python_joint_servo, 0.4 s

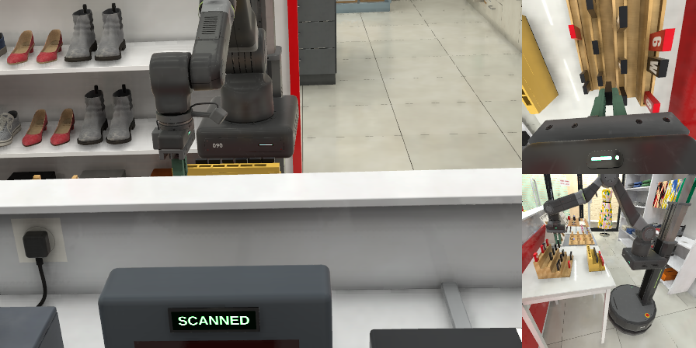R joints -1 53 58 0 69 -88, 695 -57 154, 0 0 -100, 100 -2 0, 11. Torso joints 475. Base. Camera 2020 252 751, -91 -10 -40, -9 99 -5
arm.servo_j([-0.014, 0.925, 1.011, -0.001, 1.203, -1.536])
arm.gripper.move(0.011)
torso.move(0.475)
base.move(0.000, 0.000, 0.000)

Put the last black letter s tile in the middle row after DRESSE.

arm.servo_j([0.014, 0.716, 1.355, -0.001, 1.067, -1.576])
arm.gripper.move(0.007)
